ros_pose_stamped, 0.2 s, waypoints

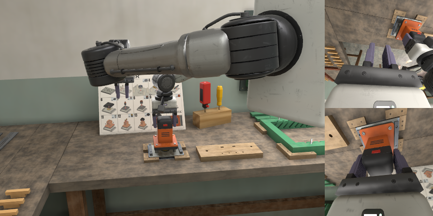R 537 -4 133, -2 1 -100, 61 79 -1, 68. L 646 114 260, 0 0 -100, -61 -79 0, 23. Base. Camera -254 717 564, 70 -63 -32, -67 -74 -2
right_pose: {position: {x: 0.5371, y: -0.0039, z: 0.1333}, orientation: {x: -0.324, y: -0.946, z: 0.000, w: 0.009}}
right_gripper: {position: 0.0684}
left_pose: {position: {x: 0.6459, y: 0.1143, z: 0.2595}, orientation: {x: 0.946, y: -0.323, z: 0.000, w: 0.001}}
left_gripper: {position: 0.0227}
base: {forward: 0.0000, left: 0.0000, turn_left: 0.000}

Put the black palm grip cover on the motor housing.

right_pose: {position: {x: 0.5371, y: -0.0039, z: 0.1523}, orientation: {x: -0.324, y: -0.946, z: 0.000, w: 0.009}}
left_pose: {position: {x: 0.6458, y: 0.1144, z: 0.2592}, orientation: {x: 0.946, y: -0.323, z: 0.000, w: 0.001}}
